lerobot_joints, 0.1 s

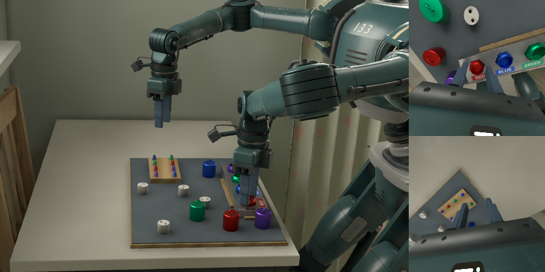R joints 91 42 -99 86 -89 82 -110, 518 -226 119, -1 0 -100, -43 -90 0, 40. L joints 90 31 -113 119 -101 69 -121, 347 93 50, 0 0 -100, -50 -86 1, 40. Torso joints 358. Base. Camera 625 1305 622, -13 -93 -33, -99 12 5
{"right_j1.pos": 90.6, "right_j2.pos": 41.6, "right_j3.pos": -99.2, "right_j4.pos": 86.5, "right_j5.pos": -88.8, "right_j6.pos": 81.6, "right_j7.pos": -109.6, "right_grip.pos": 37, "left_j1.pos": 90.4, "left_j2.pos": 31.2, "left_j3.pos": -113.4, "left_j4.pos": 118.6, "left_j5.pos": -101.0, "left_j6.pos": 69.4, "left_j7.pos": -121.0, "left_grip.pos": 37, "t1.pos": 357.5, "forward.pos": 0.0, "left.pos": 0.0, "turn_left.pos": 0.0}

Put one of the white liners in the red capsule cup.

{"right_j1.pos": 90.6, "right_j2.pos": 41.6, "right_j3.pos": -99.2, "right_j4.pos": 86.5, "right_j5.pos": -88.8, "right_j6.pos": 81.6, "right_j7.pos": -109.6, "right_grip.pos": 37, "left_j1.pos": 93.2, "left_j2.pos": 32.8, "left_j3.pos": -111.1, "left_j4.pos": 118.8, "left_j5.pos": -96.9, "left_j6.pos": 71.5, "left_j7.pos": -121.7, "left_grip.pos": 33, "t1.pos": 357.6, "forward.pos": -0.3, "left.pos": 0.0, "turn_left.pos": 0.0}
